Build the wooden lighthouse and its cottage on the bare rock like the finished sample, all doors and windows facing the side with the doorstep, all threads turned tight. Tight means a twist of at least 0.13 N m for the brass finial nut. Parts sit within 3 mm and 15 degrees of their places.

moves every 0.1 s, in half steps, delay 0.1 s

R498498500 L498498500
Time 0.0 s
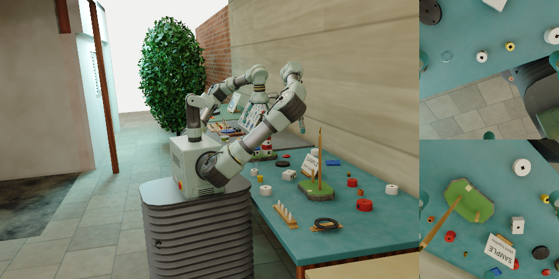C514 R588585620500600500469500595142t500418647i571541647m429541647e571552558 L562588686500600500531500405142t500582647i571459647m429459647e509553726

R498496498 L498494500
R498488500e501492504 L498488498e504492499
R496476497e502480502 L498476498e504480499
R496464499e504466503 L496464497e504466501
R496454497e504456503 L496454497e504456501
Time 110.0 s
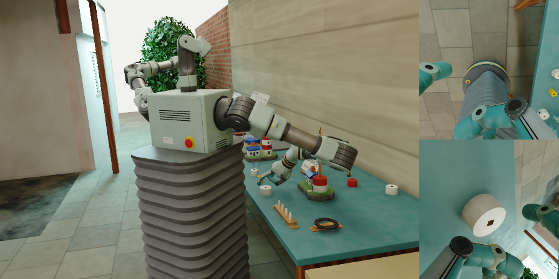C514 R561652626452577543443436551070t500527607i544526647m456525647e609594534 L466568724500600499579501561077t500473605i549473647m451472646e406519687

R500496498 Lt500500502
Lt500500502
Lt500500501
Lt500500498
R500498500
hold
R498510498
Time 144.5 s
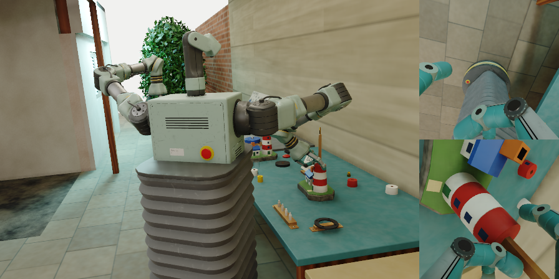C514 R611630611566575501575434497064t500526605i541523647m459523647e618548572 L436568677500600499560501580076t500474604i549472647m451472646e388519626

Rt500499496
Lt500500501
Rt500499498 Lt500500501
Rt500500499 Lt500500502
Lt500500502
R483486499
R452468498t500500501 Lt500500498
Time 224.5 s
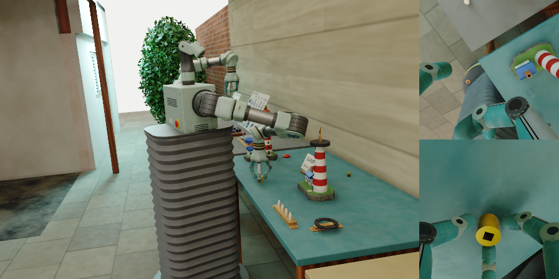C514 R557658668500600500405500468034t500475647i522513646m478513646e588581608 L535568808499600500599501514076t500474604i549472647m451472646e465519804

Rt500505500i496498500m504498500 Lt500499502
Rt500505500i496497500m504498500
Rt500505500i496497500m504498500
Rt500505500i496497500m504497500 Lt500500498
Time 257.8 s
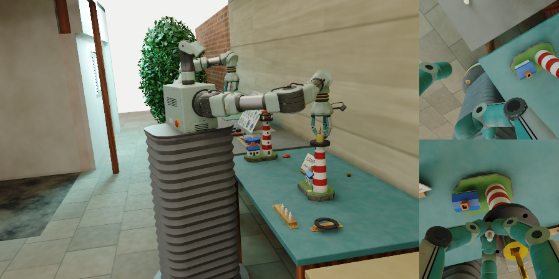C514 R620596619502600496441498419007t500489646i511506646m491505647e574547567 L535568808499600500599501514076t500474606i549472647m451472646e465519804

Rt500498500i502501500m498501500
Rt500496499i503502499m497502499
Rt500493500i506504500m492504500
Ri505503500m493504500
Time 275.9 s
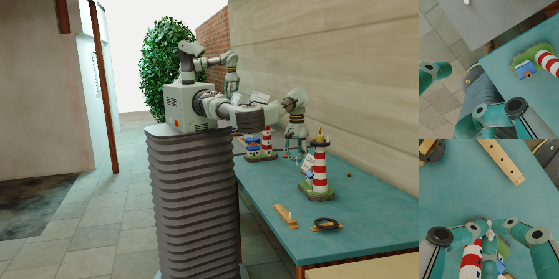C514 R588603589500600500464500593005t500490646i510506646m491505646e540555539 L535568807499600500599501514077t500473607i549472647m451472646e465519804

R557396581500540500500t500506497i492495496m509495495
R557398581500540500500
R557398579502540499500
R555402576502538499500e583438576
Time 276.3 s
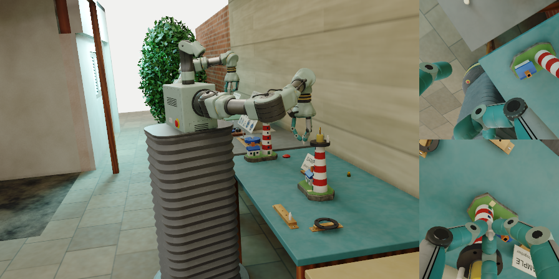C514 R597588602500600500485500599006t500490646i511506646m491505646e557547550 L535568808499600500599501514076t500474604i549472647m451472646e465519804

R551408571500536500500
R544430561500530500500 Lt500500501
R533464550500524500500
R520524531499516498500 Lt500500501
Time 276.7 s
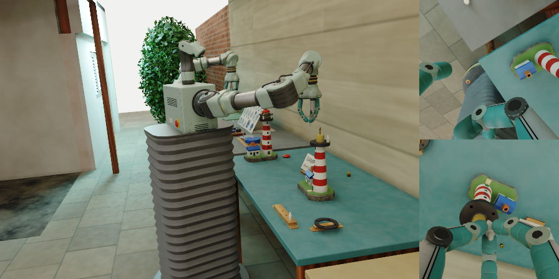C514 R607573615499600500507500600006t500490646i511506646m491505646e568538561 L535568808499600500599501514076t500474604i549472647m451472646e465519804

R509574514 Lt500500502
R503600501 Lt500500502
R499594498502500499500 Lt500500502
R497562499
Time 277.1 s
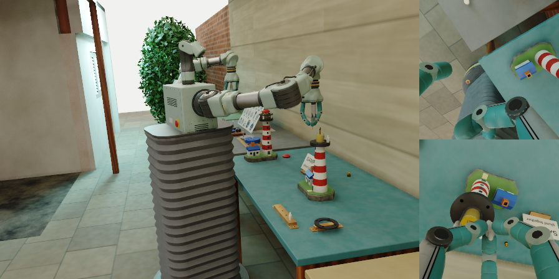C514 R608585617500600499511501599006t500490646i511506646m491505646e569545561 L535568808499600500599501514076t500474606i549472647m451472646e465519804

Lt500500498
Lt500500497
hold
hold
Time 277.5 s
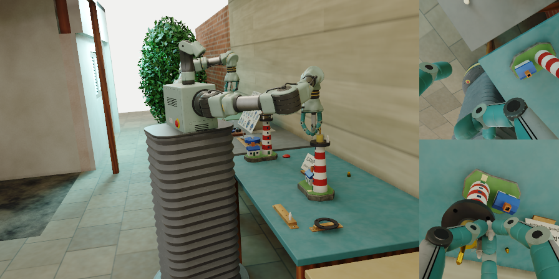C514 R608591617500600500511500599006t500490646i511506646m491505646e568547560 L535568808499600500599501514076t500474604i549472647m451472646e465519804

hold
R501500496503500503500
R502502495507500506500 Lt500500501
R502506495507500508500
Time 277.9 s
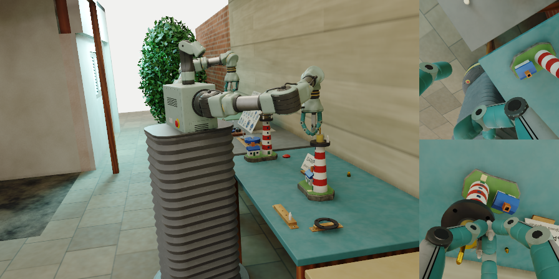C514 R609591617498600502511499599006t500490646i511506646m491505646e568547560 L535568808499600500599501514076t500473604i549472647m451472646e465519804

R499510496507500506500 Lt500500502
R499512496 Lt500500502
R497512499503500501500 Lt500500502
R497512499
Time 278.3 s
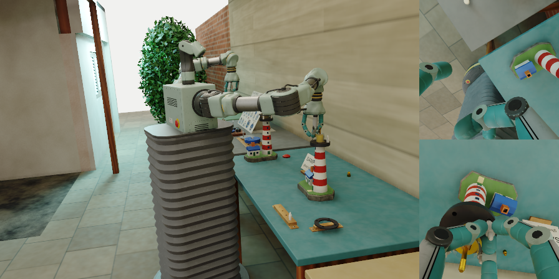C514 R609594616495600505511496599006t500490646i511506646m491505646e568548560 L535568808499600500599501514076t500474607i549472647m451472646e465519804

R497512499 Lt500500498
R497508499 Lt500500497
hold
hold
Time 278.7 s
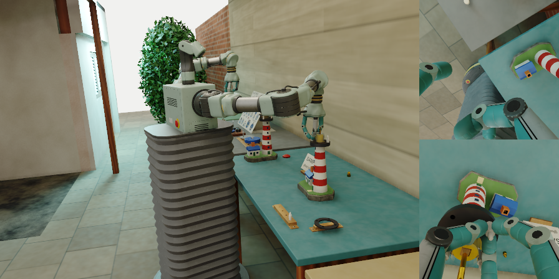C514 R609596616495600505511496599006t500490646i511506646m491505646e568549559 L535568808499600500599501514077t500473604i549472647m451472646e465519804

hold
Rt500505498i494497497m506496497
Rt500501499i499499499m501499499 Lt500500501
Rt500499500i501501500m499501500
Rt500498500i502501500m498501500 Lt500500502
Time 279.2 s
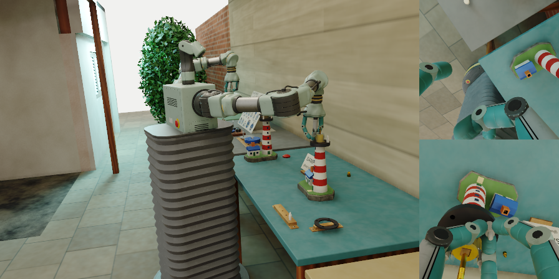C514 R609596616495600505511496599009t500488646i512507646m490506647e568549559 L535568808499600500599501514077t500473605i549472647m451472646e465519804

Rt500497500i503502500m497502500 Lt500500502
Rt500494500i505503500m495503500 Lt500500502
Rt500493500i505503500m494504500
Rm495503500 Lt500500498
Rt500497500 Lt500500497
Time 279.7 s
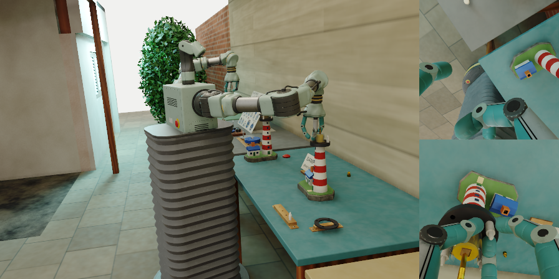C514 R609596616495600505511496599022t500481646i517510646m484509647e568549559 L535568808499600500599501514077t500473607i549472647m451472646e465519804

hold
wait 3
Lt500500501
R498486501
R498450501 Lt500500502
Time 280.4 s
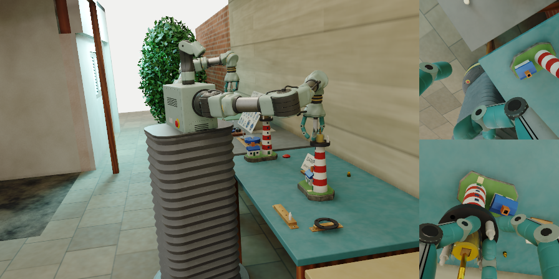C514 R609596616495600505511496599024t500480646i518510646m483510647e568549559 L535568808499600500599501514077t500473604i549472647m451472646e465519804

R497410499 Lt500500502
R495382498 Lt500500502
R490384491500498500500
R480420475500494500500 Lt500500498
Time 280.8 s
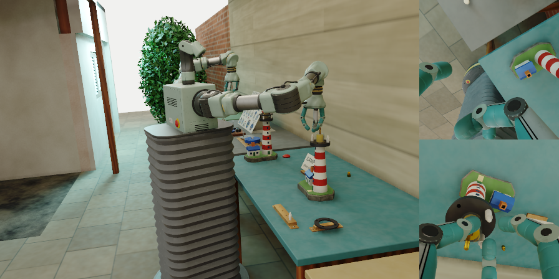C514 R609581616496600505511496599024t500480646i518510646m483510647e568542561 L535568808499600500599501514077t500473607i549472647m451472646e465519804

R469472456498488501500 Lt500501497
R457530435497482499500
R447570419497478499500
R441594409499476498500
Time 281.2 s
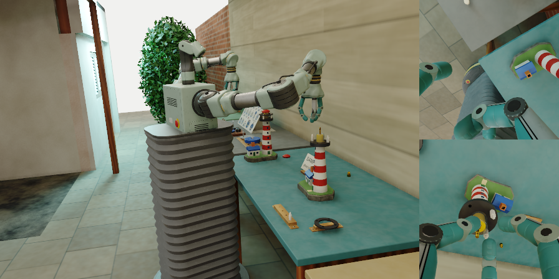C514 R603579606496600504501496600024t500480646i518510646m483510647e561544554 L535568808499600500599501514076t500474604i549472647m451472646e465519804

R438600406499476498500
R438600406499474498500 Lt500499501
R437600408497474497500
R437600408497474497500 Lt500499501
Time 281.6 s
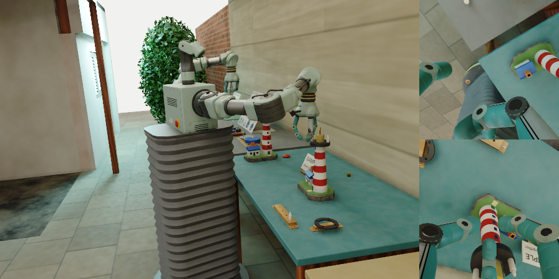C514 R594595591496600503488497599024t500480646i518510646m483510647e544553541 L535568807499600500599501514076t500474605i549472647m451472646e465519804

R437602408497474497500e392540456 Lt500500502
R439600407499474496500e393540464 Lt500500501
R439600407499474498500 Lt500501498
R438600406499476496500
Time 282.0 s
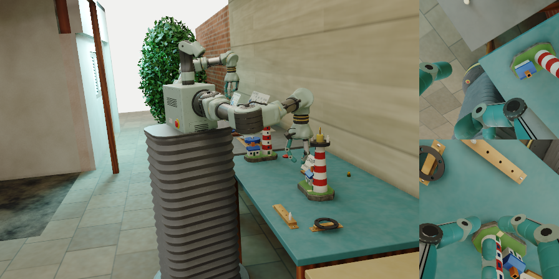C514 R582616573498600501470498595024t500480646i518510646m483510647e524560534 L535568807499600500599501514076t500474606i549472647m451472646e465519804

R438602406499476496500
R439602409499476496500e407524489 Lt500500499
R445600420499478498500e426524495
R460596442499484498500e455524499
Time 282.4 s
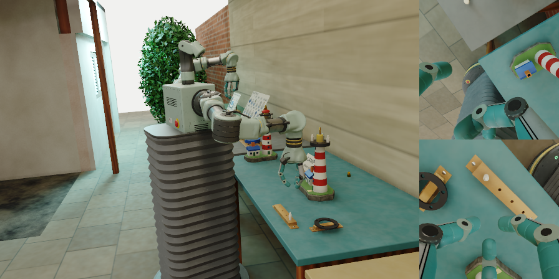C514 R573632559499600501458499591024t500480646i518510646m483510647e508564531 L535568807499600500599501514076t500474603i549472647m451472646e466519804

R478584468e484522502 Lt500500501
R489552487499496498500
Lt500500502
hold
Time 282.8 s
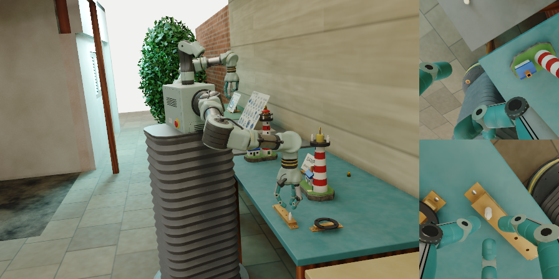C514 R569646553500600501453499588024t500480646i518510646m483510647e505567531 L535568807499600500599501514076t500474604i549472647m451472646e466519804

Lt500500502
Lt500499502
R498504501
R497524499 Lt500500497
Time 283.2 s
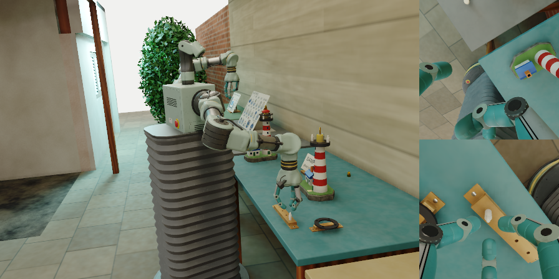C514 R569646553500600500453500588024t500480646i518510646m483510647e505567531 L535568807499600500599501514077t500473607i549472647m451472646e466519804

R499542498
R499550498
R500542500
R498524501
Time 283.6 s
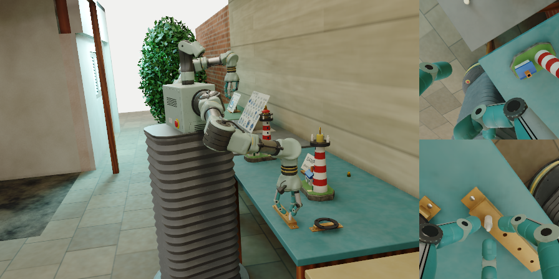C514 R569653553500600500453500588024t500480646i518510646m483510647e507569532 L535568807499600500599501514076t500474603i549472647m451472646e466519804

hold
Lt500500501
hold
R498498501 Lt500500502
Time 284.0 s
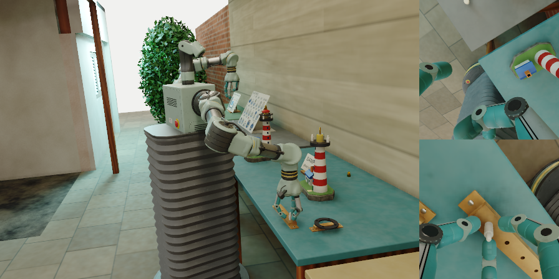C514 R569655553500600500453500588024t500480646i518510646m483510647e507569532 L535568807499600500599501514076t500474604i549472647m451472646e466519804

Rt500505500i497498500m504497500e498506501
Lt500500502
Rt500505500i497498500m505497500 Lt500500502
Rt500505500i496498500m505497500 Lt500500501
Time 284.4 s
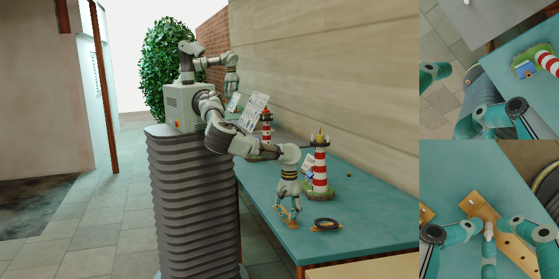C514 R569655553500600500453500588016t500485646i515509646m486508647e507570532 L535568807499600500599501514076t500474607i549472647m451472646e466519804

Rt500505500i496498500m505497500 Lt500500498
Rt500505500i496498500m505497500 Lt500500497
Rt500505500i496498500m505497500
Rt500499500i496497500m501500499
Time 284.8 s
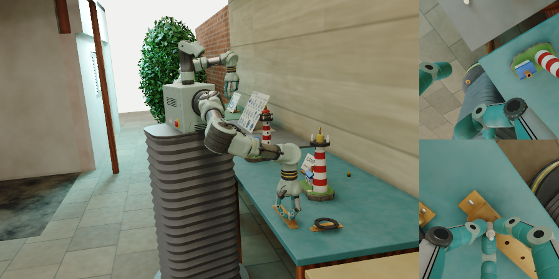C514 R569655553500600500453500588008t500489647i512507647m490506648e507570532 L535568807499600500599501514076t500474604i549472647m451472646e466519804

Rt500504498i496497498m506497497
Rt500508495i491495494m511494493
Rt500510495i490495493m513493492 Lt500500501
Rt500508496i492496495m511494494
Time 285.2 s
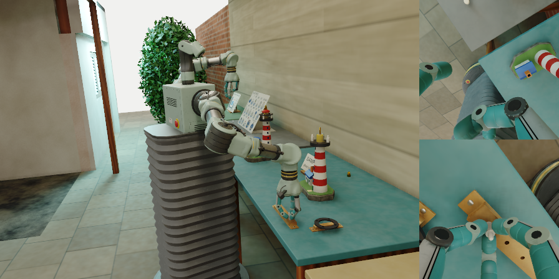C514 R569655553500600500453500588006t500490646i511506646m491505647e507570532 L535568807499600500599501514076t500474604i549472647m451472646e466519804

R498488501m510494494 Lt500500501
R498460501 Lt500500502
R499424504500502500500
R507388512500508500500e494472496
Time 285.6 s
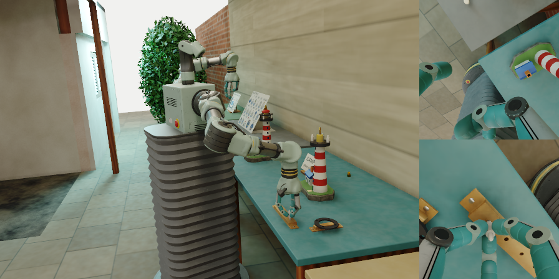C514 R569650553500600500453500588006t500490646i511506646m491505647e506568532 L535568807499600500599501514076t500474606i549472647m451472646e466519804

R518370527500516500500t500508496i490495495m511493494 Lt500500498
R534372547500528500500t500509495i489494493m512492492 Lt500500497
R547384564500538500500t500510495i488493493m514491492
R555394574500544500500m514491491
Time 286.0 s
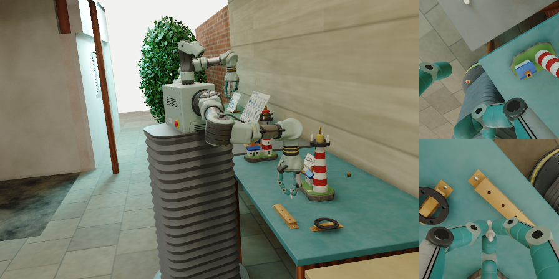C514 R574628560501600500466500594005t500490646i510506646m491505647e510563531 L535568807499600500599501515076t500473604i549472647m451472646e466519804

R558398577501546502500e597482514
R558398577501546502500e600482519
R557398575500546500500 Lt500500501
R557398575500546500500
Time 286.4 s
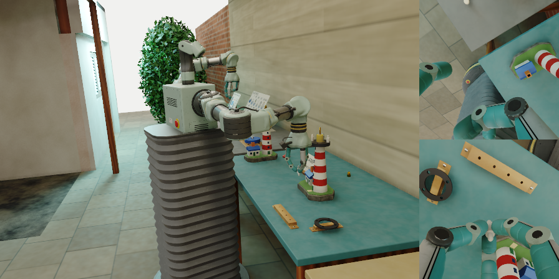C514 R585611573500600500494500600005t500490646i510506646m491505647e526560534 L535568807499600500599501514076t500473604i549472647m451472646e466519804

R555400576500546500500 Lt500500502
R555400576500546500500 Lt500500502
R557400575500546500500 Lt500500502
R557400575502546499500
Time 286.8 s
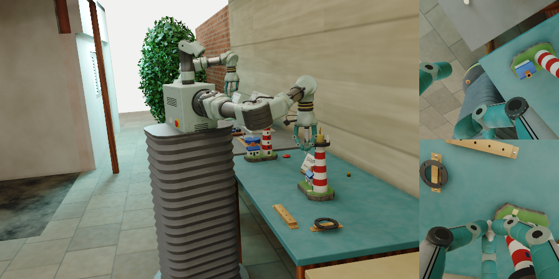C514 R596592588500600500525500597005t500490646i510506646m491505647e544553541 L535568807499600500599501514076t500473607i549472647m451472646e465519804

R557400575502546499500t500508496i491496495m510493493 Lt500500498
R555402574502544499500t500507496i492496496m509493494 Lt500500497
R551410569500542500500
R541434560500536500500
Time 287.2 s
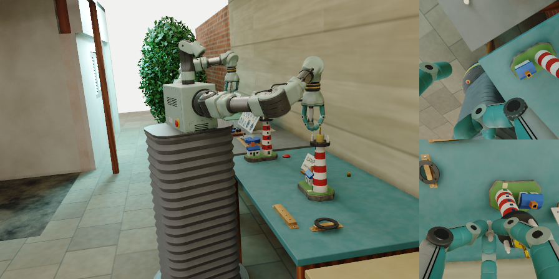C514 R605577599500600500547500588006t500490646i510506646m491505647e559544552 L535568808499600500599501514077t500473604i549472647m451472646e465519805

R532472546500528500500
R518532527500516500500 Lt500500501
R509578512500508500500
R501602502 Lt500500501
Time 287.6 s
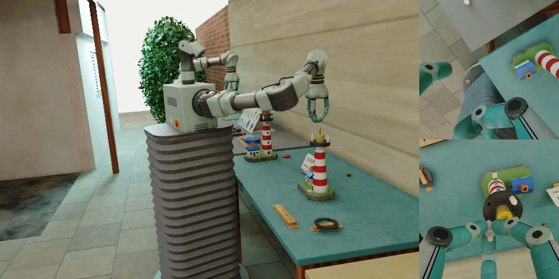C514 R610582606500600500559501581006t500490646i510506646m491505647e565544557 L535568808499600500599501514077t500473605i549472647m451472646e465519805

R497590499 Lt500500502
R497556497t500508496i491495495m511493494 Lt500500502
Lt500500502
Rt500508497i492496496m509493495
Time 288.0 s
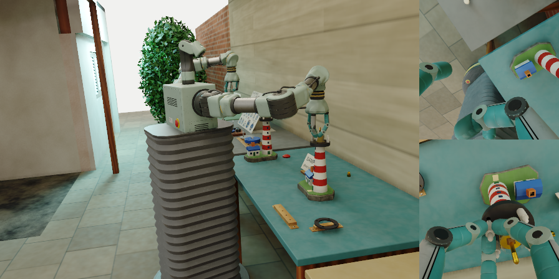C514 R610591605500600500559500581006t500490646i510506646m491505647e563550555 L535568807499600500599501514077t500473607i549472647m451472646e465519805

R496498501m509493494 Lt500500498
Lt500501497
R497498499501500497500m510493494
R499502496505500496500
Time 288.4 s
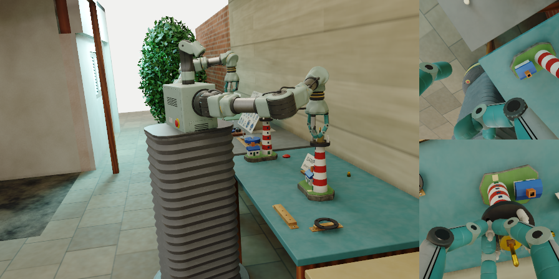C514 R610591605500600500559500581006t500490647i510506646m491505647e563550555 L535568808499600500599501514076t500474604i549472647m451472646e465519805

R501506496507500495500
R501510496507500495500
R499510498
R497512499 Lt500499501
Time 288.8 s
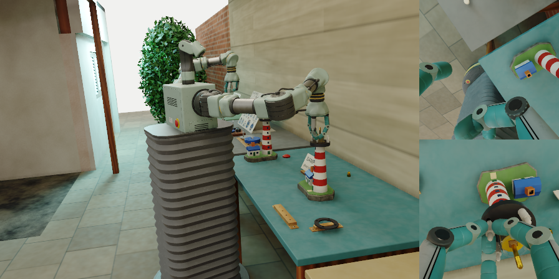C514 R610593605503600504559495581006t500490647i510506646m491505647e561551553 L535568807499600500599501514076t500474604i549472647m451472646e465519805

R497512499
R497512499 Lt500499502
R497508499 Lt500500501
Lt500501498
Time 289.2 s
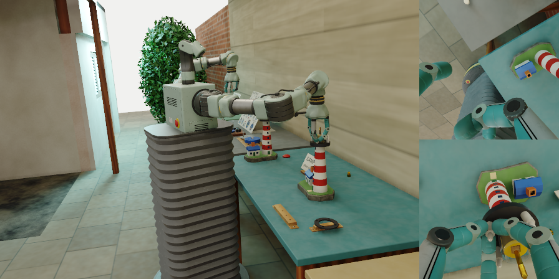C514 R610596605503600504559495581006t500490647i510506646m491505647e561552553 L535568808499600500599501514077t500473606i549472647m451472646e465519805

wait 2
Lt500500499
Rt500507496i493496496m509494495
Rt500503499i497498499m504497498
Rt500499500i501500500m499500500 Lt500500501
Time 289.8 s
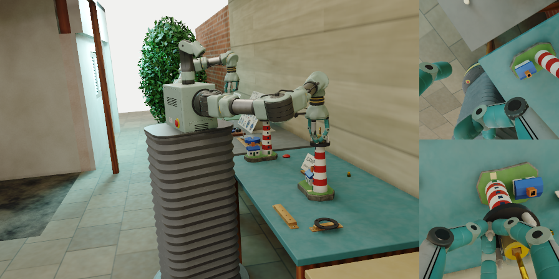C514 R610596605503600504559495581006t500490647i511506646m491505647e561552552 L535568808499600500599501514076t500474603i549472647m451472646e465519805

Rt500498500i502501500m498501500
Rt500497500i502502500m498501500 Lt500500502
Rt500496500i503502500m497502500
Rt500491500i508505500m492505500 Lt500499502
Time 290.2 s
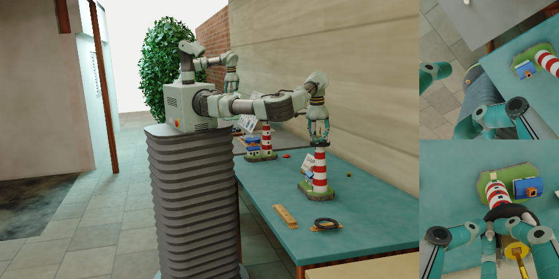C514 R610596605503600504559495581012t500486647i513508646m488506647e561552552 L535568808499600500599501514076t500474605i549472647m451472646e465519805

Rt500483499i515508500m485509499 Lt500499502
Rt500477500i521512501m480512500
Rt500474500i524514501m477514500 Lt500501498
Rt500474500i525514500m476514500 Lt500501497
